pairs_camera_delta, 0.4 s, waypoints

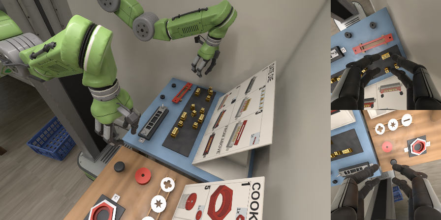R -122 65 452, 3 69 73, -65 57 -51, 30, tips 18 -23 147, 18 22 146, -18 22 146, -18 -23 147. L 173 -187 761, -12 58 80, 80 -42 42, 24, tips 18 20 147, 18 -20 147, -18 -20 147, -18 20 147. Base. Camera 566, 2 -69 -72

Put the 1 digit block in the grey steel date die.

R: position x=+0 y=+0 z=+0 grip=+1 index index_x=+0 index_y=+1 index_z=+0 middle middle_x=+0 middle_y=+1 middle_z=+0 ring ring_x=+0 ring_y=+0 ring_z=+0 | L: position x=+42 y=-8 z=+19 rotation rx=+12.7 ry=+20.4 rz=+27.3 grip=+1 thumb thumb_x=+0 thumb_y=+0 thumb_z=+0 index index_x=+0 index_y=+0 index_z=+0 middle middle_x=+0 middle_y=+0 middle_z=+0 ring ring_x=+0 ring_y=+0 ring_z=+0 | base forward=+0 left=+0 turn_left=+0.0
